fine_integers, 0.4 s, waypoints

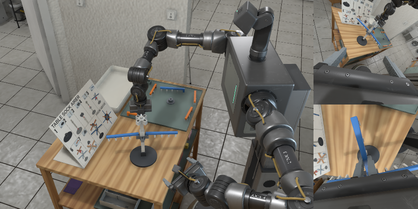R 528 -163 199, 0 1 -100, -100 -7 0, 12. L 370 323 390, 34 -79 -52, -77 -55 33, 110. Base. Camera 449 1087 1368, 0 -76 -65, -100 1 -1
52801,-16265,19914,-22952,21411,127,1172,37023,32285,38952,20935,-8471,9039,11000,0,0,0

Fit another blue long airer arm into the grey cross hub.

52874,-16258,18367,-22955,21402,128,0,37051,32291,38943,20936,-8471,9038,11000,0,-2,-5
